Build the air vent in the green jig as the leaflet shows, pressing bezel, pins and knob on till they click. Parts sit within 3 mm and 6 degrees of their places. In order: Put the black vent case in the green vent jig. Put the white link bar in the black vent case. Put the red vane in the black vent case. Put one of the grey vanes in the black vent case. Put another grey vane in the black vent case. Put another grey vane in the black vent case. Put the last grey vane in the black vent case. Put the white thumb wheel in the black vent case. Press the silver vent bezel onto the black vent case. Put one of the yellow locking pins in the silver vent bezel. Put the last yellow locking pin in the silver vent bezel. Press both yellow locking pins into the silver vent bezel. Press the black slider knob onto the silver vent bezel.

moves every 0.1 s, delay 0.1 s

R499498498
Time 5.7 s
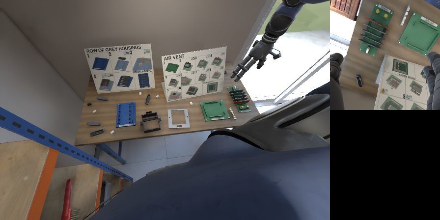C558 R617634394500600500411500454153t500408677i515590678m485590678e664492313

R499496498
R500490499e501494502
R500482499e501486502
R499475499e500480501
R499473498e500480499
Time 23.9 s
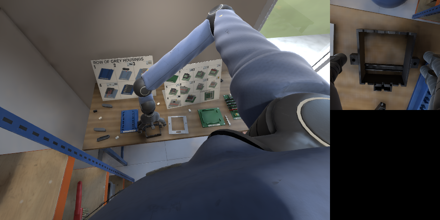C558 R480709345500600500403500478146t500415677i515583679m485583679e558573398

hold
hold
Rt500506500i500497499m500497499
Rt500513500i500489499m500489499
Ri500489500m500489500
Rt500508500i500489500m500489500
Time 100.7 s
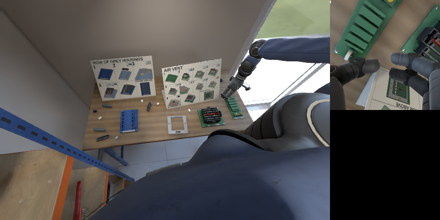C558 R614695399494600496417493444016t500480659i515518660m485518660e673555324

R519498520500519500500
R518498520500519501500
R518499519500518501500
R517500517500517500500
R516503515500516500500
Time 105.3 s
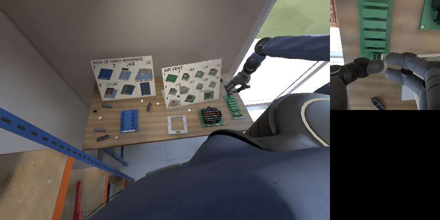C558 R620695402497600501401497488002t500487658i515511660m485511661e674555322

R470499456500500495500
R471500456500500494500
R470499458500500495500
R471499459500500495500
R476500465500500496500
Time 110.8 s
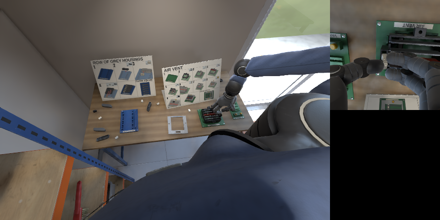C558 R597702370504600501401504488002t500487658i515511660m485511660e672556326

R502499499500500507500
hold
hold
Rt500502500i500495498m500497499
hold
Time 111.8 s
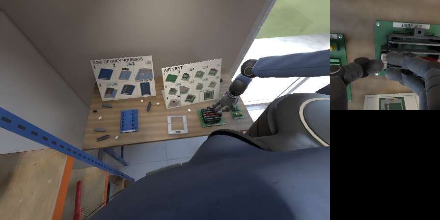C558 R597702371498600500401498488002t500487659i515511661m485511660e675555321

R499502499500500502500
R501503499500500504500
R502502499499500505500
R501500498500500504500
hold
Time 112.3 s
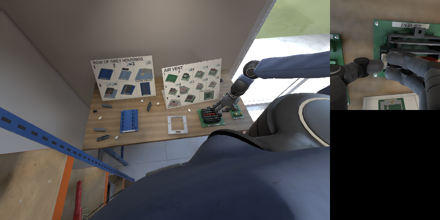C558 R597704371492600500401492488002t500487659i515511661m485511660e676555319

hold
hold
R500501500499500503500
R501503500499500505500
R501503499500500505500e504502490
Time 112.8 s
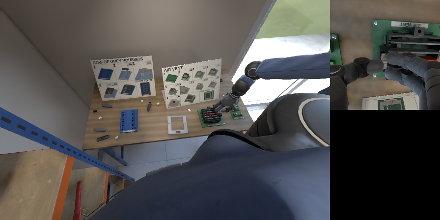C558 R598705371488599499401488488002t500487659i515511661m485511660e677555317

R501502498500500504500
R500501499500500503500
R500501499500500502500
hold
hold
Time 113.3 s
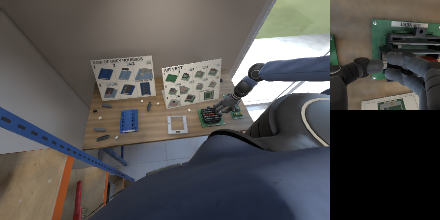C558 R598706371484599499402483488002t500487659i515511661m485511660e678555315

hold
hold
Rt500501499i500498498m500499499
Rt500500499i500499500m500499500
Rt500498500i500502500m500502500
Rt500497500i500503500m500503500
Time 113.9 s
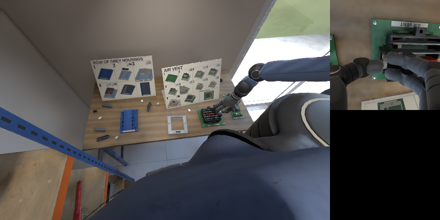C558 R598706371483599499402483488003t500486658i515511661m485511660e678555315

Rt500496501i500505500m500505500
Rt500496500i500506500m500505500
Ri500504500
hold
hold
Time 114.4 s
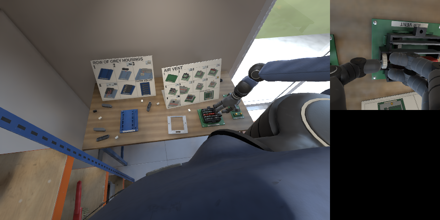C558 R598706371483599499402483488013t500481659i515517661m485517660e678555315

hold
R499497499
R500492499
R500486498t500493500i500508499m500508500
R500480498t500484501i500516499m500516500
R497477498t500480506i500523510m500523510
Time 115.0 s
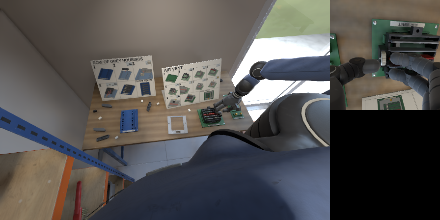C558 R598701371483599499402483489025t500475659i515523660m485523660e679555311

R493477498t500477516i500526518m500526518
R485483496500501499500t500473516i500522514m500522514
R475491494500501498500t500471511i500522507m500522507
R467497492t500471504i500528503m500528503
R461498490500501498500t500472501i500532502m500532502
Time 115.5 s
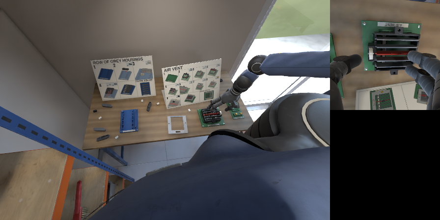C558 R588694369485599500402485489103t500435677i515560677m485560677e677555316

R459498489500501497500t500480500
R458499489500501497500
R458499489500501498500
R458498489500501498500
R459498489500501497500e471503544
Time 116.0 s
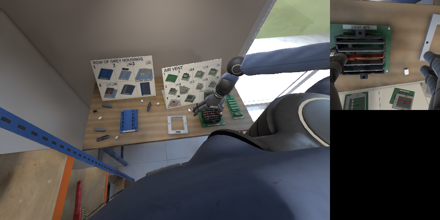C558 R566694364490600500401490492146t500415677i515583678m485583678e666557337

R459498489500501497500e465501546
R458498490500501498500
R458499489500501498500
R459499489500501497500
R459499489500501497500
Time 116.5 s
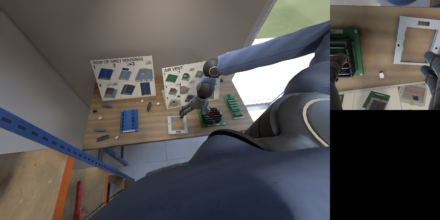C558 R543694359495600501400495494146t500415677i515583678m485583678e643559363

R459499489500501498500e451504538
R461501490500501498500
R466505491500501498500
R476511493
R485516495500500499500
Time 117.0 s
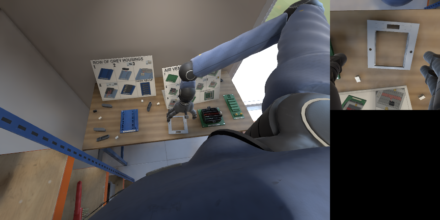C558 R525697354499600501400499496146t500415677i515583678m485583678e619563381

R493519497
R496517498
R499513498e500506499
R499507498
hold
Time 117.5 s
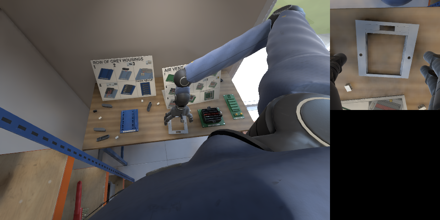C558 R523706354500600501400500496146t500415677i515583678m485583678e613568383

hold
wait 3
Rt500498500i500502500m500502500
Rt500495500i500505500m500505500
Rt500494500i500506500m500506500
Rt500495500i500505500m500505500
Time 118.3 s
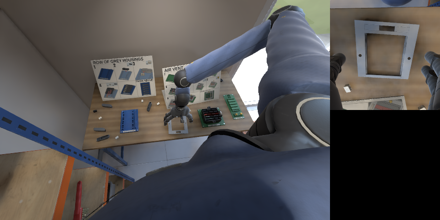C558 R523706354500600501400500496153t500410677i515588678m485588678e613568383

hold
hold
hold
hold
R499505499t500505500i500495500m500495500
R499511500499501500500
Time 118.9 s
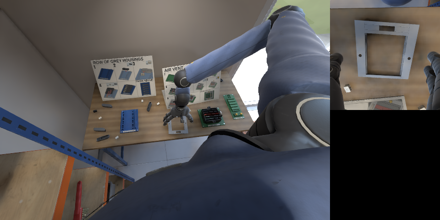C558 R523707354500600501400500496153t500409677i515590678m485590678e613569383

R499513500
R499512499i500501500m500501500
R500510498t500503501i500498501m500498501
R500508499t500502500i500498500m500497500
R500504499t500502501m500498501
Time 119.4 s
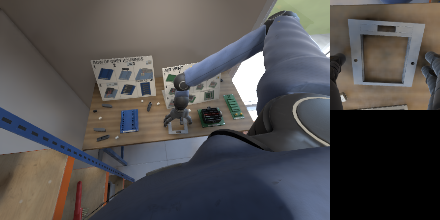C558 R523714354500600499400500497148t500414677i515585679m485585679e612573383

Rt500504502i500496501m500497501
Rt500505502i500496501m500496501
Rt500505501
Rt500505501i500497501
Rt500505501i500497501m500497501
Rt500505501i500497501
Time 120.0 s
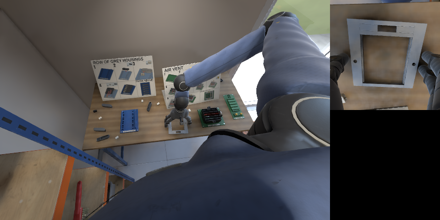C558 R523714354500600500400500497139t500419679i515580680m485580680e612573383

Ri500497500m500497500
Rt500504500m500497500
Rt500504500i500497500m500497500
Rt500505500m500497500
Ri500497500m500496500
Rt500505500i500497500
R499499499i500496500m500496500
Rt500505500i500496500m500496500
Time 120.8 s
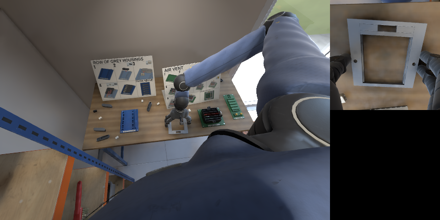C558 R523714354500600500400500497130t500424678i515576680m485576679e612573383

Rt500505500i500495500m500496500
R500498498t500506500m500495500
Rt500507500i500495500
Rt500508501i500494501m500495501
Rm500494501
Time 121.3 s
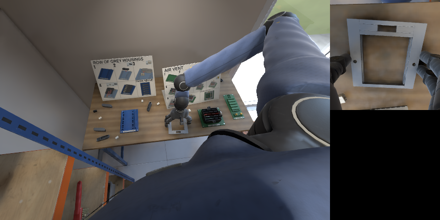C558 R523714354500600500400500497128t500425677i515575679m485575679e612573383

R499498499
R499493499
R500485499e504490499
R500473499e505483499
R500464499
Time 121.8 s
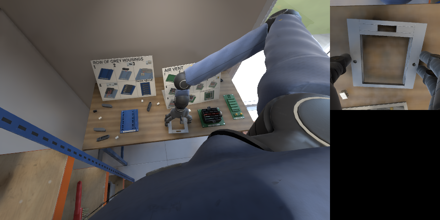C558 R523705354499600500400499497128t500424677i515575679m485575679e613569383

R502460499500498499500
R506463500500495499500
R511475501500490499500
R516487503500486500500
R520495504500484500500e526492484
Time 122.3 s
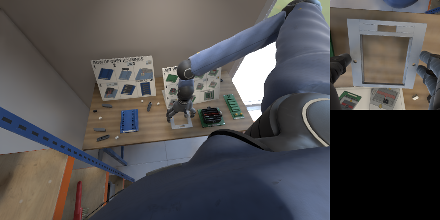C558 R529692356499600500402499480128t500424677i515575679m485575679e622560379

R523498504500483499500
R523499504500482499500
R523499505500482500500
R523498505501482500500
R523498504501482500500
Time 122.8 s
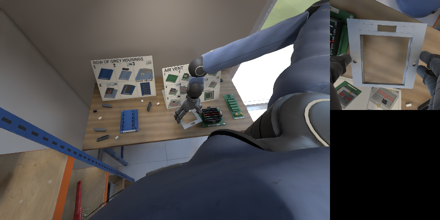C558 R541692358500600500413500451128t500424677i515575679m485575679e636558369

R522499504500482500500
R522499505500482500500
R523498505501482499500
R523498505501482499500
R523499505500482500500
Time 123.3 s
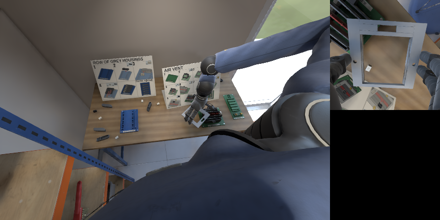C558 R553692362500600500435500424128t500424677i515575679m485575679e649557358

R523499504500482500500
R523499503501482500500
R523498504501482500500
R523498505500482500500
R523499505500482500500
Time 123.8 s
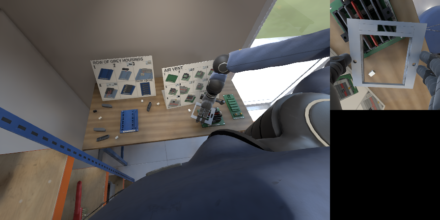C558 R567692365499600500469500405128t500424677i515575679m485575679e660557345

R523499505501482499500
R523498504501482499500
R522498504500482500500
R522499504500482500500
R519499504501485500500
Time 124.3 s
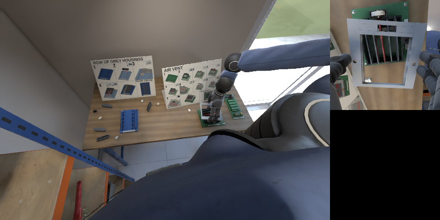C558 R579692368500600500500500400128t500424677i515575679m485575679e668556334

R514500503501489500500
R508505501500493500500
R503509499
R501506499
hold
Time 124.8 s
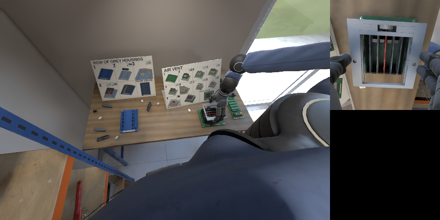C558 R583696369499600500512500401128t500424677i515575679m485575679e669556331

hold
hold
R499501498501499499500
R498503498502499497500
R498505499502500496500
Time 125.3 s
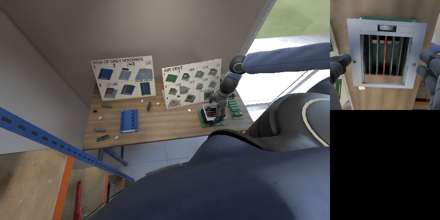C558 R583697369502600502512502401128t500424677i515575679m485575679e668556333

R498507499502500496500
R499507498502500497500
R499505498502500498500
R499504498
R499503499500500499500
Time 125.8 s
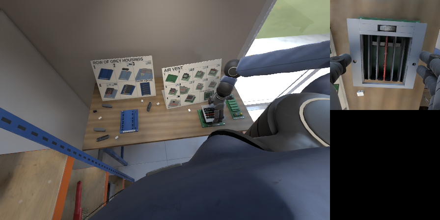C558 R583701369506600505512504401128t500424677i515575679m485575679e665557337

R500503499
R500503499
R499502498
R498500497499500500500
R499499498498500500500
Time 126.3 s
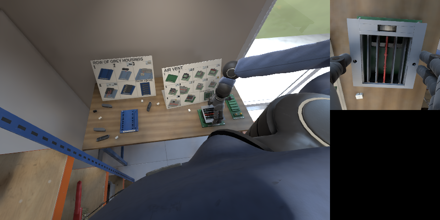C558 R582703369507600503512502401128t500424677i515575679m485575679e664558339

R500499499497500500500
R500500499
R500500500499500501500
R501500499500500503500
R501500499500500503500
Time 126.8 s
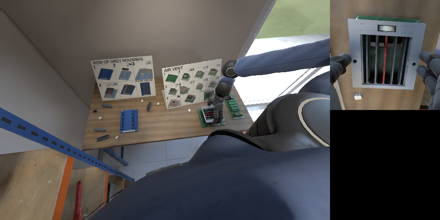C558 R583703369504600500512500401128t500424677i515575679m485575679e665558338

R500500498500500502500
R499499499
hold
hold
Rt500504500i500497500m500497500
Rt500499500i500500501m500499500
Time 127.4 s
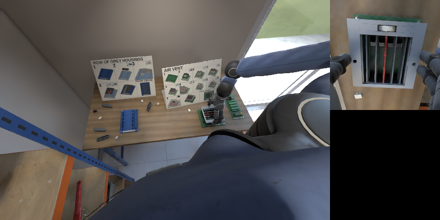C558 R583704369503600500512500401131t500423677i515576679m485576678e665558337

Rt500498500i500502500m500502500
Rt500497500i500503500m500503500
hold
Rt500499500i500501500m500501500
R499499499t500499500
R499501499t500499500i500501499m500501500
Rt500510500i500494499m500492500
Rt500512500i500490499m500489500
Rt500509500i500495500m500494500
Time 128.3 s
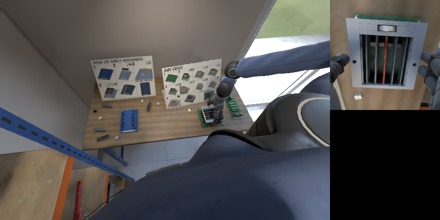C558 R583705369503600500512500401129t500424677i515575678m485575678e665558338

Rt500509502i500493502m500494502
Rt500523503i500484503m500484503
Rt500533502i500474503m500475503
R500500498m500475503
R500502498t500535500i500472502m500472502
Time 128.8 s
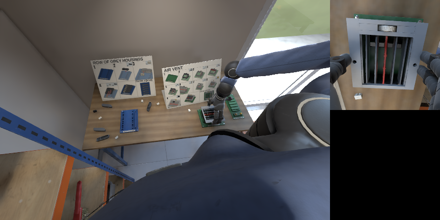C558 R583705369503600500512500401126t500426677i515574678m485574678e665558338

R500504498
R500506499
R500508499
R500509498
R500509498
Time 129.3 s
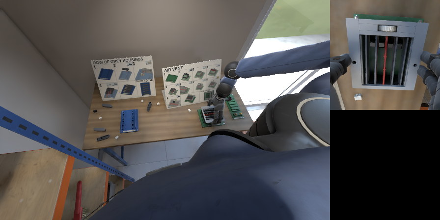C558 R583706370503600500512500401126t500426677i515574678m485574678e665558339

hold
R500507498
R500504498
R500501498
R500499498
R500497498
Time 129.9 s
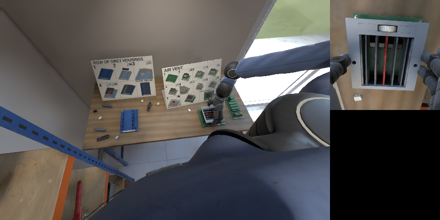C558 R583705370503600500512500401125t500426677i515574678m485574678e665558339

R499495498
R499494498
R499495498
hold
hold
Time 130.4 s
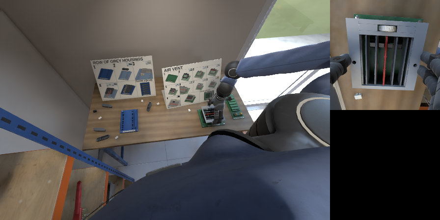C558 R583704369503600500512500401126t500426677i515574678m485574678e665558337

hold
R500500499t500529501i500478502m500478502
R500502499t500519502i500485502m500485502
Rt500506501i500495501m500495501
Rt500499500i500501500m500501500
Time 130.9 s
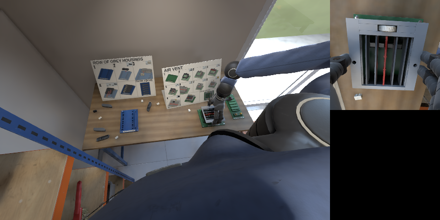C558 R583705369503600500512500401126t500425677i515574678m485574678e665558338

Rt500498500i500502500m500502500
Rt500497500i500503500m500503500
Rt500497500i500504500m500504500
Rt500494500i500506500m500506500
Rt500496500i500503500m500502500
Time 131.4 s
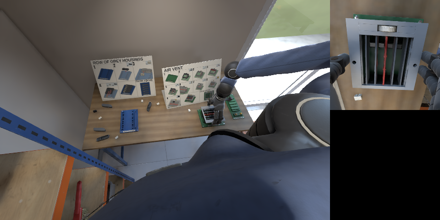C558 R583705369503600500512500401135t500421676i515578678m485579678e665558338

Rm500501500
Rm500499500
R499498498
R499494498
R500489499
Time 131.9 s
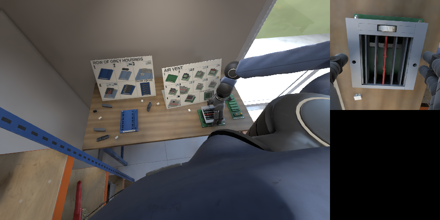C558 R583704369503600500512500401141t500417676i515581678m485580678e665558337

R500482499
R500477498t500504500i500496500m500496500
R501476498500501500500t500512500i500488500m500489500
R504478499499502501500t500512500m500489500
R512485500498503502500t500509500i500489500m500489500
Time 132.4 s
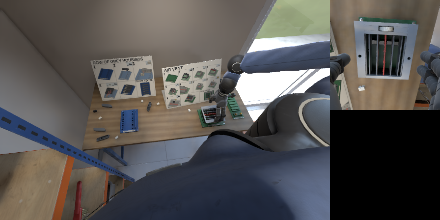C558 R584694369502600500511500401122t500427677i515572678m485572678e670556331

R521493501497505503500t500505500i500488500m500489500
R531497501496508506500t500504500i500488500m500489500e519499461
R538498502496511507500t500505500i500488500m500489500e521501455
R541498502496511508500t500507500i500488500m500489500
R540499501496511508500t500509500i500488500m500488500
